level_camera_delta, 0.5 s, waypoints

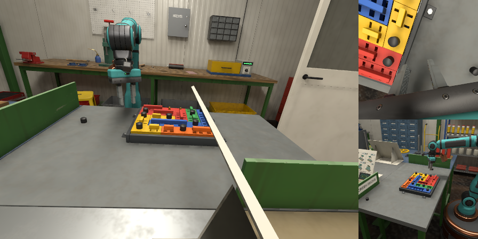R -189 210 636, 6 100 -6, -80 1 -60, 37. Camera 303, 3 39 92, 100 -7 0

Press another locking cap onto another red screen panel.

R336522476508553505500
